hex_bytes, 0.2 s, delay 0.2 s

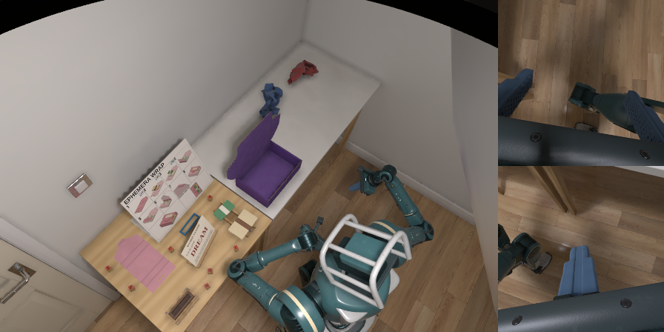R 519 1504 756, -49 87 8, 15 0 99, 0. L 329 1503 521, 38 84 38, 71 0 -71, 110. Base. Camera 2461, 2 86 50, 100 -2 0

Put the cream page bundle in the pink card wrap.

800800800800800800FFF8008008008008008000009AF98F849
